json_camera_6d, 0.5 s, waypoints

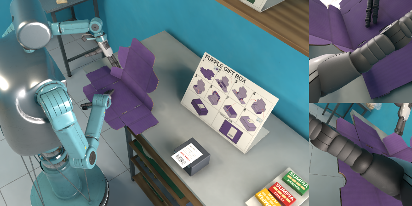R -251 37 1751, 2 64 77, 7 -77 64, 96, tips 122 1 31, 19 150 88, -4 162 88. L -282 -240 1905, -19 52 83, -74 -63 23, 96, tips 122 -1 31, 27 -146 94, 5 -154 102. Base. Camera 2091, -1 -67 -74
{"right": {"position": [-0.251, 0.037, 1.751], "rotation": [-0.997, -0.039, 0.064, 0.071, -0.768, 0.636], "gripper": 0.096, "thumb": [0.122, 0.001, 0.031], "index": [0.019, 0.150, 0.088], "middle": [-0.004, 0.162, 0.088]}, "left": {"position": [-0.282, -0.240, 1.905], "rotation": [-0.648, 0.572, -0.503, -0.739, -0.633, 0.232], "gripper": 0.096, "thumb": [0.122, -0.001, 0.031], "index": [0.027, -0.146, 0.094], "middle": [0.005, -0.154, 0.102]}, "base": [0.000, 0.000, 0.000]}

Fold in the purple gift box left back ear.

{"right": {"position": [-0.247, 0.059, 1.758], "rotation": [-0.996, -0.055, 0.067, 0.087, -0.680, 0.728], "gripper": 0.096, "thumb": [0.122, 0.000, 0.031], "index": [0.038, 0.133, 0.105], "middle": [0.018, 0.146, 0.109]}, "left": {"position": [-0.282, -0.200, 1.859], "rotation": [-0.651, 0.567, -0.504, -0.736, -0.635, 0.236], "gripper": 0.096, "thumb": [0.122, 0.000, 0.031], "index": [0.030, -0.153, 0.083], "middle": [0.005, -0.153, 0.101]}, "base": [0.000, 0.000, 0.000]}
